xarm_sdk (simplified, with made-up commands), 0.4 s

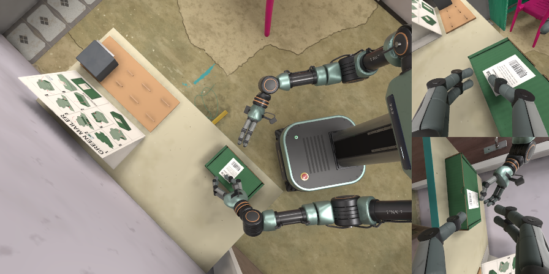R 552 -81 976, 52 82 -25, 27 12 96, 50, tips 0 -34 146, 12 33 147, -12 32 147. L 661 51 950, 29 -68 -67, -95 -15 -26, 26, tips 0 23 146, 12 -21 147, -12 -20 146. Base. Camera 731 44 2337, -3 -12 -99, -98 17 0
right.set_servo_cartesian([551.7, -81.3, 976.2, 104.7, -9.1, 145.0])
right.set_gripper_position(334)
right.move_thumb(0.0, -34.3, 145.9)
right.move_index(11.5, 32.5, 146.5)
right.move_middle(-11.5, 32.2, 147.0)
left.set_servo_cartesian([661.4, 50.5, 950.4, -158.7, -44.2, -96.1])
left.set_gripper_position(176)
left.move_thumb(0.0, 22.6, 146.2)
left.move_index(11.5, -21.0, 146.8)
left.move_middle(-11.5, -20.2, 146.3)
base.move(0.0, 0.0, 0.0)

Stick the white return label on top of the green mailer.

right.set_servo_cartesian([551.5, -145.6, 1012.1, 104.6, -9.1, 145.0])
right.set_gripper_position(338)
right.move_thumb(0.0, -34.6, 145.9)
right.move_index(11.5, 32.9, 146.5)
right.move_middle(-11.5, 32.5, 147.0)
left.set_servo_cartesian([656.6, 44.1, 937.6, -152.5, -41.1, -105.4])
left.set_gripper_position(172)
left.move_thumb(0.0, 21.2, 146.0)
left.move_index(11.5, -20.9, 146.8)
left.move_middle(-11.5, -20.6, 146.4)
